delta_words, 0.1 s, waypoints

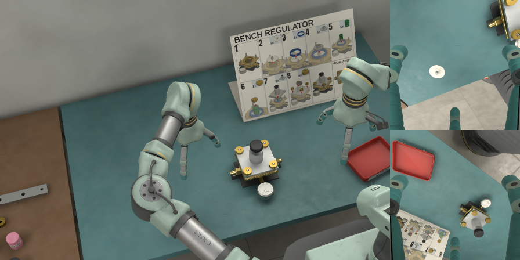R 319 1251 931, 0 100 0, -95 0 -31, 142, tips 0 -82 147, 71 41 147, -71 41 147. L -108 1318 946, 0 100 0, 95 0 31, 142, tips 0 82 147, 71 -41 147, -71 -41 147. Base. Camera 1523, -6 79 61, 100 7 0

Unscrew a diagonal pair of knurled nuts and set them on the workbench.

R left 4 down 1 away 2 tipaway 0 L left 4 down 3 away 2 tipaway 0 B526524490
